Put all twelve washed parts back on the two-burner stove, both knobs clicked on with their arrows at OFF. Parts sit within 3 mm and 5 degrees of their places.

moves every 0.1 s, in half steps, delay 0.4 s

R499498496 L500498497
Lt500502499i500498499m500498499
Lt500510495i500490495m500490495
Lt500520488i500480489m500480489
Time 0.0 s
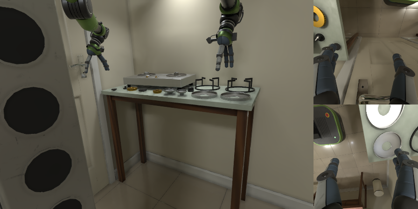C516 R573516449500600500562500578126t500425646i512574647m488574647e544431391 L405516527500600500438500422126t500575645i512426647m488426647e419445455

Lt500524484i500476485m500476485
Lt500518486i500481486m500481486
hold
Lt500504496
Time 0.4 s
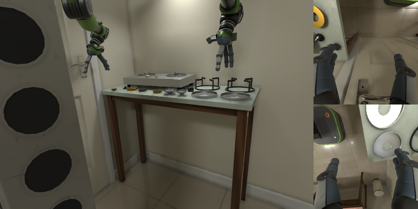C516 R573516449500600500562500578126t500425646i512574647m488574647e544430392 L405516527500600500438500422126t500581643i512421644m488421644e419444455

hold
Lt500499501i500501501m500501501
R499508487 L512502492501504499500t500489507i500510506m500510506
R497524476501500499500 L528510486503510500500t500487509i500513508m500513508
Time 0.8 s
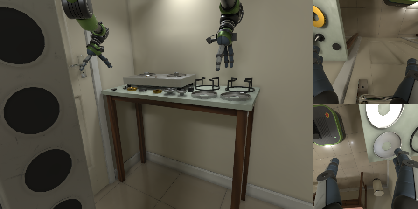C516 R573516449500600500562500578126t500425646i512574647m488574647e544430392 L405516527500600500438500422126t500602628i512399630m488399630e419444455

R492550456504500499500 L556522476506520500500t500488509i500512508m500512508
R487576433507502496500 L584534464507530499500t500499500i500500499m500500499
R481594411507502496500 L607544451507540499500t500487507i500510505m500510505
R476604397509502495500 L622546440509548498500t500495503i500505503m500505503
R470604390509502495500 L628546432509552498500t500487506i500510505m500510505
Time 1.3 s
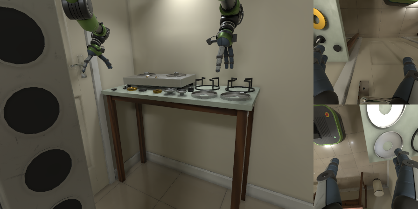C516 R573518447500600500562500578126t500425646i512574647m488574647e544431391 L407517526500600501435501424126t500592634i512409636m488409636e420445454

R464602384509502495500 L628542426509554498500t500473509i500520508m500520508
R459596378509502495500 L625538424509556498500t500503499i500499500m500499500
R456590372507502493500 L625536421507558499500t500509497i500495499m500495499
R454584369507502493500 L623532418506560497500t500516494i500490496m500490496
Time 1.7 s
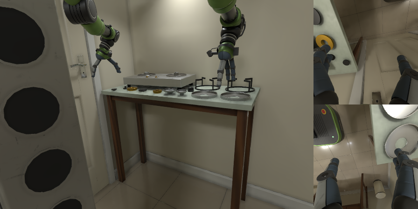C516 R571533435502600504563496578126t500425646i512574647m488574647e539443379 L424524520501600504421504439126t500583640i512416640m488416640e426452444

R449576367507502493500 L623528415504562499500
R445568366507502493500 L620526412504562499500
R441562364507500493500 L619524410503564497500
R437556363507500493500 L616522410501564499500
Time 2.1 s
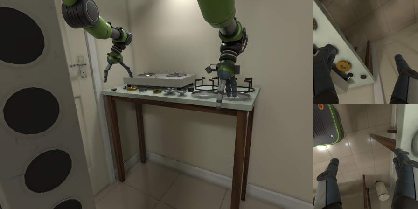C516 R565548416505600508564490577126t500425646i512574647m488574647e530456361 L443530508503600508406506465126t500581642i512419642m488419642e431458430

R433550361507500493500 L616520410500566500500
R428544362507500493500 L616520410500566503500
R426538362507500493500 L616520410500566503500
R424536364507498493500 L616518410498566504500
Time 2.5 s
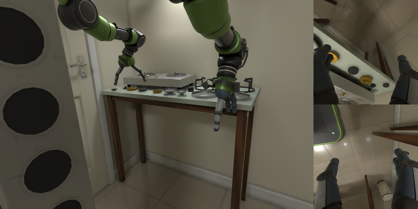C516 R556559396509599512564485576126t500425646i512574647m488574647e518463342 L462535495507599508400507499126t500585640i512417641m488417641e433461419

R421536366505498493500 L615518409498566504500
R422538373505498493500 L615518406497566506500
R424540385503498494500 L615518406495564507500
R435536405503496497500 L612514409495560507500
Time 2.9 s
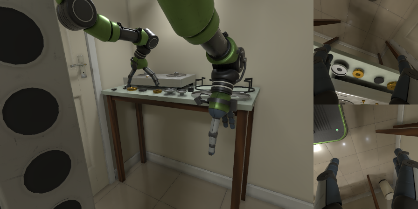C516 R546566375512598516563480575126t500425646i512574647m488574647e504464324 L481538481507600506406505533126t500585640i512416641m488416641e435462412

R449532430 L603512414495554507500
R467522455 L584508426495546507500
L563506442497534506500
L540504461498522504500
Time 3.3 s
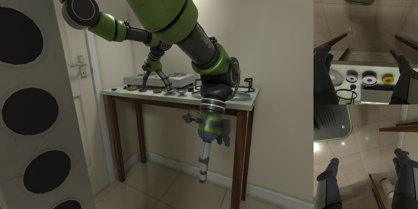C516 R534572356515597519561476575126t500425646i512574647m488574647e491461311 L499541467505600502423502564126t500585640i512416641m488416641e439462410

hold
hold
hold
L499498499
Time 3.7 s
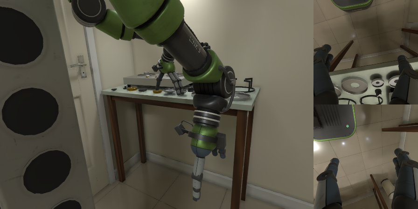C516 R529575349515597519560476576126t500425646i512574647m488574647e485459308 L512542456501600500440501580126t500585640i512416641m488416641e446460409

hold
hold
hold
hold
L497498500
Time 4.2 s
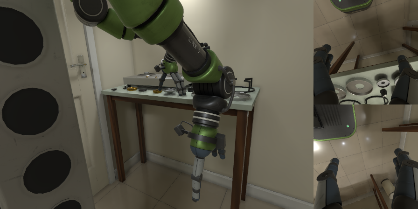C516 R529576348515597519560476576126t500425646i512574647m488574647e485459308 L513543454500600499443501582126t500585640i512416641m488416641e448460409

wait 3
B501501499
L497498497 B507504494
B518509486
B530516476
R501500507499500499500 B541521468
B549525461
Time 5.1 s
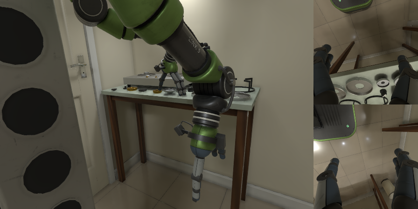C516 R529576348515597519561476576126t500425646i512574647m488574647e485459308 L513542454500600499443501582126t500585640i512416641m488416641e448460409

R501500507 B555528456
B557529454
B557529454
B554527457
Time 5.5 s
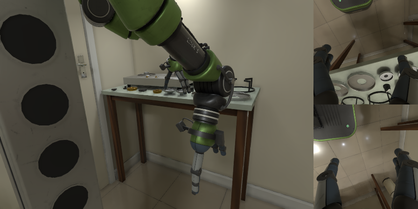C516 R531575355516597519565475572126t500425646i512574647m488574647e485459318 L522542461500600500448500586126t500585640i512416641m488416641e454460421

B548524461
B540520467
B530515475
B518510485
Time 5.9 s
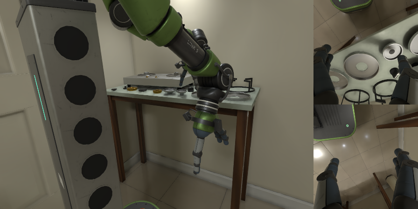C516 R538575372519597516574475563126t500425646i512574647m488574647e487459340 L543543479500600499460501592126t500585640i512416641m488416641e469460446

hold
hold
hold
hold
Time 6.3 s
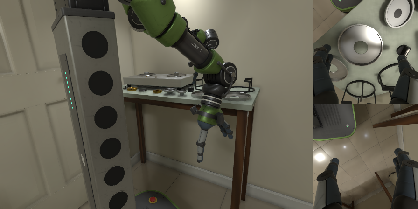C516 R544576382520597514580476555126t500425646i512574647m488574647e490458355 L560543488500600499469501595126t500585640i512416641m488416641e483460463

hold
hold
hold
hold
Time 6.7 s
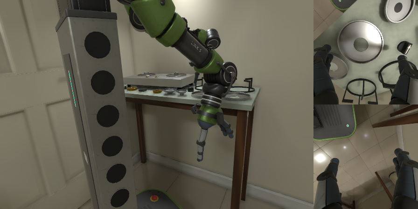C516 R544575382521597514580475554126t500425646i512574647m488574647e490458357 L561542488500600500470500595126t500585640i512416641m488416641e484460465

hold
hold
hold
hold
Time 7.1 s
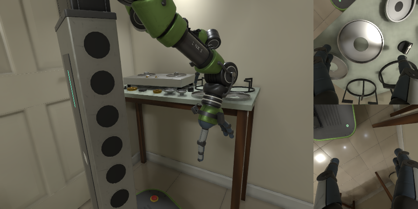C516 R545576383520597514580475554126t500425646i512574647m488574647e490459357 L561543489500600499470501595126t500585640i512416641m488416641e485460465

hold
hold
hold
hold
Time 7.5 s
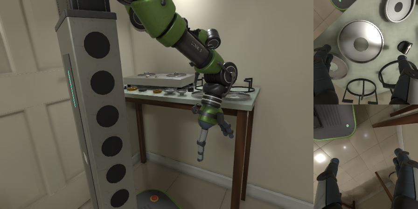C516 R544575383521597514580475554126t500425646i512574647m488574647e490459357 L561542488500600499470501595126t500585640i512416641m488416641e485460465

L499512487500502500500
L500528479
L501546475499504499500
L501556477
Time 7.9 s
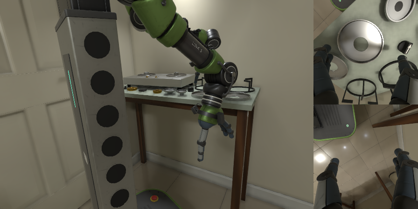C516 R545576383520597514580475554126t500425646i512574647m488574647e490459357 L561543489500600499470501595126t500585640i512416641m488416641e485460465

L499552484
L498542491
hold
hold
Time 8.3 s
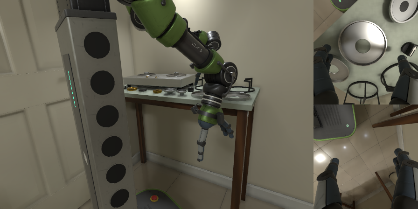C516 R545575383521597514580475554126t500425646i512574647m488574647e490459357 L562546486500600499471501596126t500585640i512416641m488416641e486459464

L497504500
hold
hold
hold
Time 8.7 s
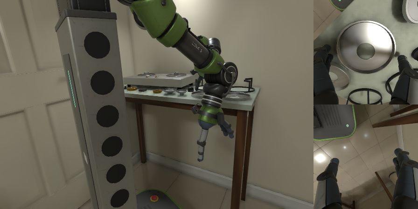C516 R545576383520597514580475554126t500425646i512574647m488574647e490459357 L562553485500600499472501596126t500585640i512416641m488416641e489458464

Lt500495503i500503502m500503502
Lt500494504
Li500503502m500503502
Lt500494503i500503502m500503502
Lt500493502i500503502m500503502
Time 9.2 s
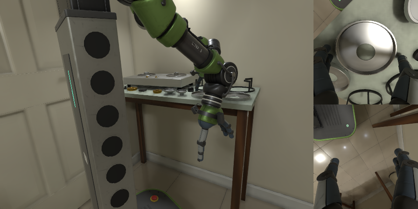C516 R545576383520597514580475554126t500425646i512574647m488574647e490459357 L562554485500600499472501596126t500585640i512417641m488417641e490458464

Lt500493502i500504502m500504502
Lt500501499i500504502m500504502
Lt500498501i500499500m500499500
Lt500491503i500503501m500503501
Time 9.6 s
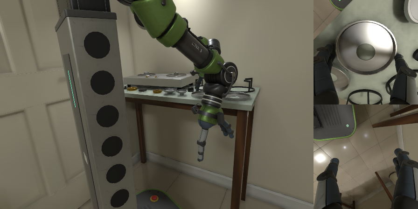C516 R545576383520597514580475554126t500425646i512574647m488574647e490459357 L562554485500600499472501596126t500578644i512420643m488420643e490458464

Lt500484505i500508503m500508503
L497498500t500482505i500512504m500512504
L499490499i500513505
L497478500m500513505
L495454510i500513505
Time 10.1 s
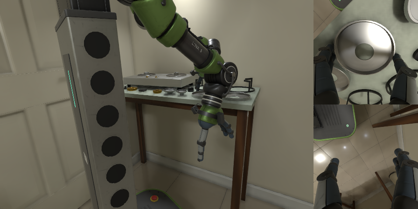C516 R545576383521597514580475554126t500425646i512574647m488574647e490459357 L562554485500600499472501596126t500573645i512421644m488421644e490458464

L491434522
L482416549
L473410574
L466410596501502499500
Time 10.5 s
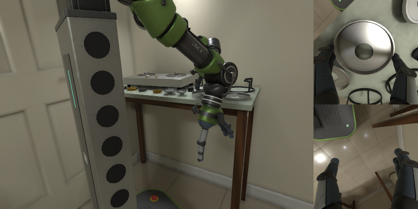C516 R545576383520597514580475554126t500425646i512574647m488574647e490459357 L562552485500600499472501596126t500572646i512422644m488422644e489458464

L460418610
L456428618501500499500
L455438625501500499500
L455446628
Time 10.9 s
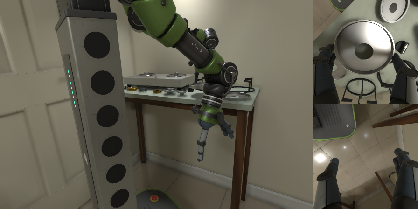C516 R545576383521597514580475554126t500425646i512574647m488574647e490459357 L559540492501600499472502596126t500572646i512422644m488422644e482461465

L453452632503500497500
L452460634
L450466635503500497500
L450472635
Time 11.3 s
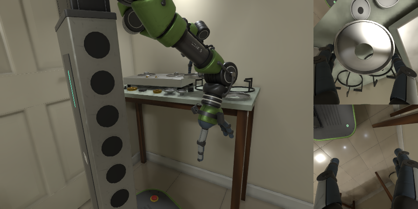C516 R545575383521597514580475554126t500425646i512574647m488574647e490459357 L553529511502600499472502596126t500572646i512422644m488422644e476462468

L450478635
L451488637501500499500
L450498635501500499500
L455508625
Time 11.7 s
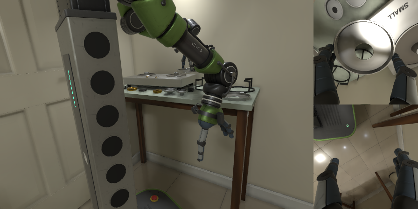C516 R545575383521597514580475554126t500425646i512574647m488574647e490459357 L546523531503600499473502596126t500572646i512422644m488422644e474462472

L460518610
L468520583
L478520558501500499500
L486514532
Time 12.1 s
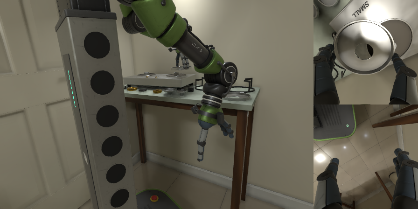C516 R545575383521597514580475554126t500425646i512574647m488574647e490459357 L539522553503600499473502596126t500572646i512422644m488422644e476461478

Lt500486504i500514505m500513505
hold
hold
hold
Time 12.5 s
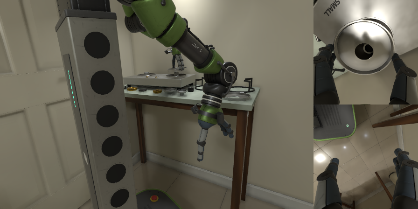C516 R545575383521597514580475554126t500425646i512574647m488574647e490459357 L534525566504600499473502596126t500572646i512422644m488422644e479458486

hold
hold
hold
L500498497
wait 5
L494502500503500497500
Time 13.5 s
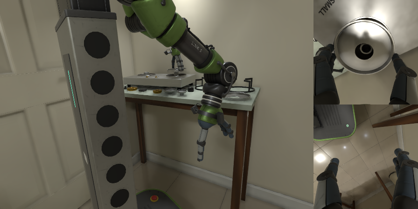C516 R545575383521597514580475554126t500425646i512574647m488574647e490459357 L534526567504600500473501596126t500572646i512422644m488422645e479458487

L491508502
L489514502504498496500
L491518502
L496522501
L500524500
L501522499
L501518499
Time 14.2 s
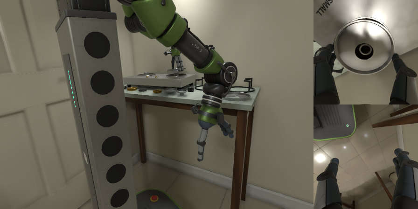C516 R545575383521597514580475554126t500425646i512574647m488574647e490459357 L533527568505600501473501596126t500572646i512422644m488422645e478458486

L497512497
L494508497
L494506497500500503500
L497506497498500504500
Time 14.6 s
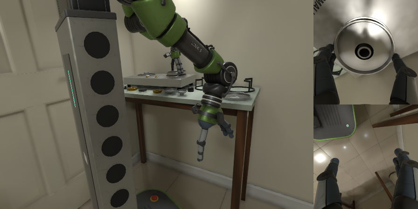C516 R545575383521597514580475554126t500425646i512574647m488574647e490459357 L533530568506600502472500596126t500572646i512422644m488422645e478458486

L501504499498500507500
L503504500
hold
L500500500500500503500
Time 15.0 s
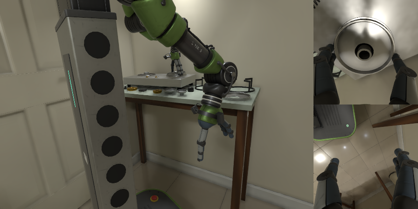C516 R545575383521597514580475554126t500425646i512574647m488574647e490459357 L532533568506600502472500596126t500572646i512422644m488422645e478458487

L499500499
hold
Li500515505
hold
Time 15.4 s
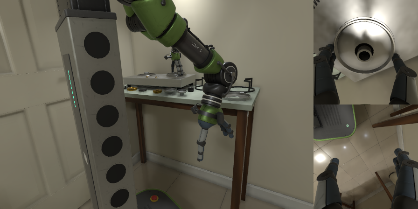C516 R545575383521597514580475554126t500425646i512574647m488574647e490459357 L533533568503600501472500596126t500572646i512422644m488422645e480458488

Lt500490503i500511504m500510503
Lt500497501i500504501m500503501
L499496499t500501500i500499499m500499499
L500480497t500502501i500498499m500498499
L505464490500502500500t500503500i500496498m500497498
L520458463500510500500t500503498i500495497m500495497
L540462431500522500500t500510494i500494496m500494496
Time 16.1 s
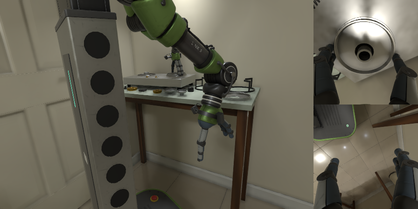C516 R545575383521597514580475554126t500425646i512574647m488574647e490459357 L533533568502600500472500596126t500573645i512422644m488422644e480457488

L558474401501532501500i500497498m500497498
L569486383501540501500i500499500
L574496376501548501500i500501501
L575502375500554500500
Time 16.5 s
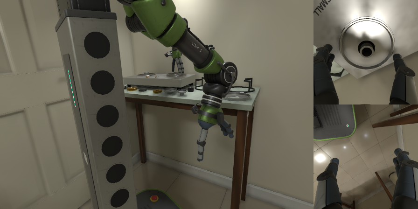C516 R545575383521597514580475554126t500425646i512574647m488574647e490459357 L534529566502600501474500597126t500577644i512417641m488418642e480458487

L574506376500558500500
L572508377500562500500
L571510379499564501500
L571510379499566501500
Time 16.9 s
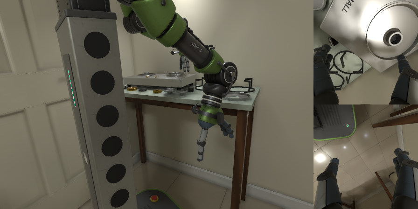C516 R545575383521597514580475554126t500425646i512574647m488574647e490459357 L545527548501600501496499600126t500585640i512416641m488416640e477460479

L569512380499566501500
L570514381500568500500
L570514381499568499500
L570516381497568500500
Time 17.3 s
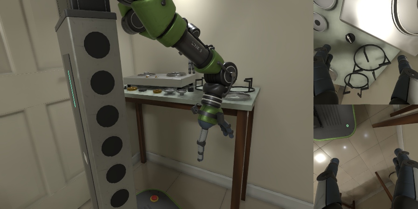C516 R545575383521597514580475554126t500425646i512574647m488574647e490459357 L557528529500600501528499596126t500585640i512416641m488416640e475462472

L570516381497566500500
L572518380499564501500
L571520379500562500500
L572522377500560500500
